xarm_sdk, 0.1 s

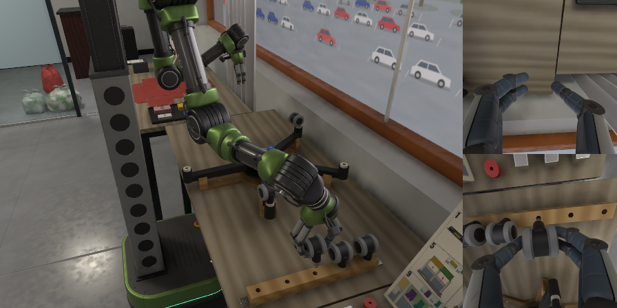R 289 -694 114, 0 1 -100, -100 2 0, 42, tips 0 -29 144, 12 29 146, -12 29 146. L 448 299 223, 11 5 -99, 10 99 6, 36, tips 0 27 145, 12 -26 146, -12 -27 147. Base. Camera -82 -1220 740, 26 83 -50, 95 -32 -3
right.set_servo_cartesian([289.4, -694.4, 114.2, -179.9, 0.4, -91.2])
right.set_gripper_position(280)
right.move_thumb(0.0, -29.2, 144.2)
right.move_index(11.5, 29.3, 146.4)
right.move_middle(-11.5, 29.5, 146.5)
left.set_servo_cartesian([447.7, 298.9, 222.7, 176.7, 6.0, 173.7])
left.set_gripper_position(244)
left.move_thumb(0.0, 27.0, 145.5)
left.move_index(11.5, -26.1, 146.3)
left.move_middle(-11.5, -26.5, 147.0)
base.move(0.0, 0.0, 0.0)

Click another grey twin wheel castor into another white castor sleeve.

right.set_servo_cartesian([290.1, -690.1, 116.8, -179.9, 0.5, -90.7])
right.set_gripper_position(179)
right.move_thumb(0.0, 6.7, 128.2)
right.move_index(11.5, -0.7, 135.4)
right.move_middle(-11.5, -0.5, 135.6)
left.set_servo_cartesian([447.7, 299.2, 222.6, 176.8, 6.0, 173.7])
left.set_gripper_position(245)
left.move_thumb(0.0, 26.7, 145.4)
left.move_index(11.5, -26.2, 146.2)
left.move_middle(-11.5, -27.1, 146.9)
base.move(-0.1, -0.1, 0.0)
